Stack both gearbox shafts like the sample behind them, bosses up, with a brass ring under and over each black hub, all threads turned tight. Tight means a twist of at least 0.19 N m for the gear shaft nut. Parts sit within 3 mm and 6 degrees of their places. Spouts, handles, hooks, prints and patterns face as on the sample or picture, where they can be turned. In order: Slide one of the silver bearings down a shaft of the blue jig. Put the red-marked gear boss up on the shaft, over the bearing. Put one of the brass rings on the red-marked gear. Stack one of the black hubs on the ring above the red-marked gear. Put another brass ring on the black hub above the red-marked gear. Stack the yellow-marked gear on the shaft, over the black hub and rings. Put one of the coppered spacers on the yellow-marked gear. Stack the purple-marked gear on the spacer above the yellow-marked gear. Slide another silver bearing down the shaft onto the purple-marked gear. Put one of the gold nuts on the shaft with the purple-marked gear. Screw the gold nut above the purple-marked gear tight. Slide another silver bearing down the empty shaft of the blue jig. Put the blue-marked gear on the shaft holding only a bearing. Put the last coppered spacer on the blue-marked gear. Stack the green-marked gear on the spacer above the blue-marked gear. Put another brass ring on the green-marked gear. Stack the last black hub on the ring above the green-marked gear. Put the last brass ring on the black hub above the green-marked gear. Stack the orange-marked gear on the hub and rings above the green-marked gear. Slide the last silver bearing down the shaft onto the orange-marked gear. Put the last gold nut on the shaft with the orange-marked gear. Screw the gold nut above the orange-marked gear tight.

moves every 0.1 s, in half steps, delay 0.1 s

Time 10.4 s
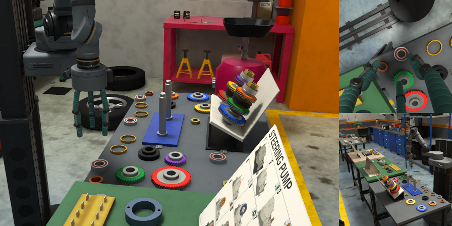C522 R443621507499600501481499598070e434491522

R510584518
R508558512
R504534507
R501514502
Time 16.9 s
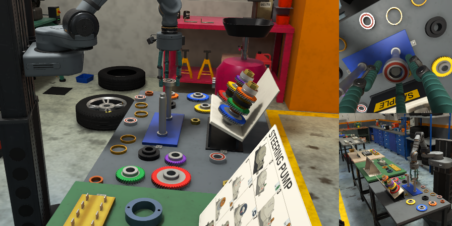C522 R501610608500600499481501598066e465493590

R499470498
R500486500
hold
hold
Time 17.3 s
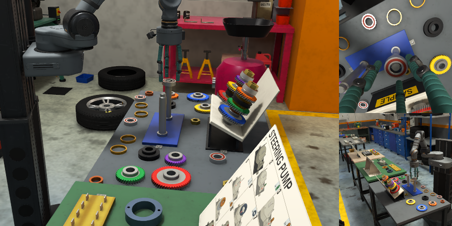C522 R501605608500600500481500598059e463491589

hold
hold
R500512500
R500526500
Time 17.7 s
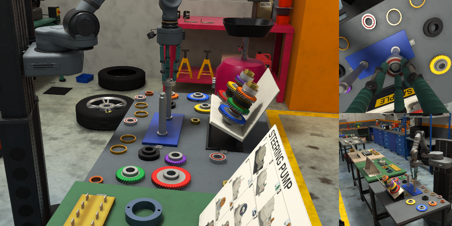C522 R501605609500600499481501598034e463491589

R500542497
R503564497
R503576497
R503576497e528544511
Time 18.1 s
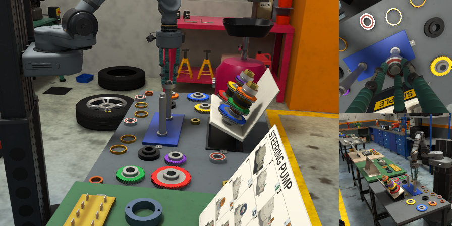C522 R500610609500600500481500598034e465493590

R503574497e528546511
R502562499e527538513
R499552498
R499552498
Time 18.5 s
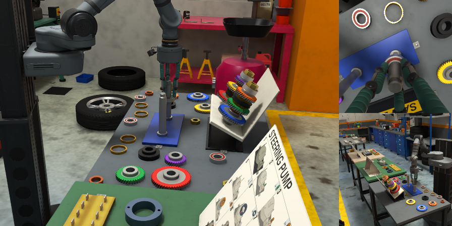C522 R501624608500600499481501598034e472502593

R500552500
R500552500
R500550500
R500546500
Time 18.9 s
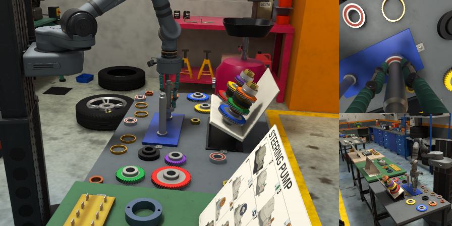C522 R501635608500600499481501598034e477509596

R499542498
R499548498
R499546498
R499534498
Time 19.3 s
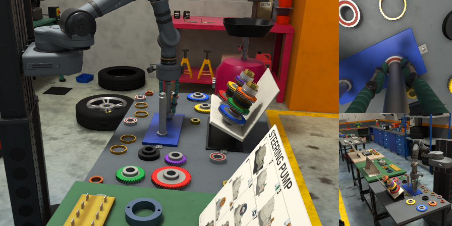C522 R501641608501600500481500598034e479514597

R499520498
R499506498
R500502500
hold
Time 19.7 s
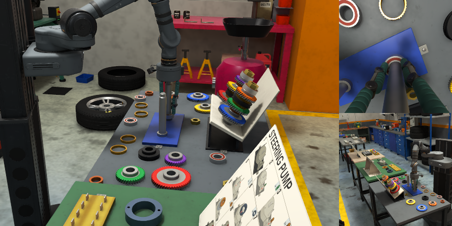C522 R501642608500600500481500598034e479514597

hold
R500498500500500500533
R500494500
R500484500
